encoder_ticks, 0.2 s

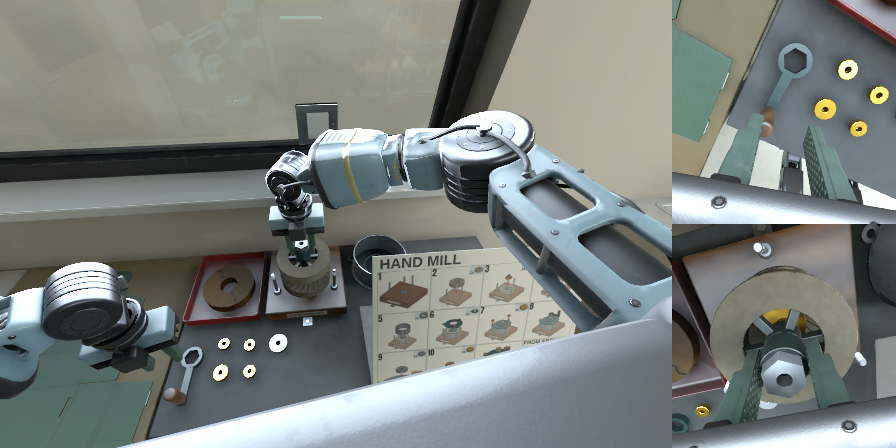R joints 103 6 -113 68 -78 71 -113, 516 -22 949, -1 -1 -100, -12 -99 1, 36. L joints 67 59 -75 128 70 -89 74, 330 253 931, -1 0 -100, 14 -99 0, 36. Torso joints 509. Base. Head -12 45. Camera 105 -17 1436, 69 -15 -71, -21 -98 0
3217,2112,760,2826,1160,2854,764,36,2814,2723,1196,3500,2839,1032,2895,36,509,0,0,2048,1911,2559

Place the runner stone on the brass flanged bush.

3195,2106,754,2812,1148,2839,761,19,2813,2723,1195,3500,2839,1032,2896,36,509,0,0,2048,1912,2560
